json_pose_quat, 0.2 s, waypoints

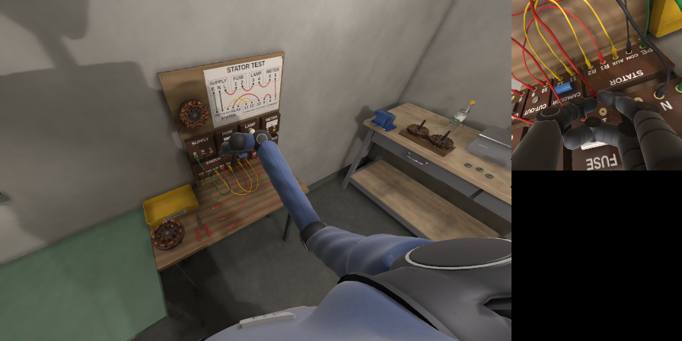R 908 -156 279, 68 5 -73, 18 96 23, 0, tips 0 -10 174, 15 9 174, -15 -25 120. Base. Head -20 45. Camera 134 -33 931, 66 -23 -72, -34 -94 0
{"arm": {"position": [0.908, -0.156, 0.279], "rotation": [0.359, 0.126, 0.922, 0.074], "gripper": 0.000, "thumb": [0.000, -0.010, 0.174], "index": [0.015, 0.009, 0.174], "middle": [-0.015, -0.025, 0.120]}, "base": [0.000, 0.000, 0.000], "head": [-0.342, 0.792]}

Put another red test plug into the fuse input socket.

{"arm": {"position": [0.910, -0.156, 0.278], "rotation": [0.359, 0.124, 0.922, 0.076], "gripper": 0.001, "thumb": [0.000, 0.008, 0.162], "index": [0.015, -0.010, 0.163]}}
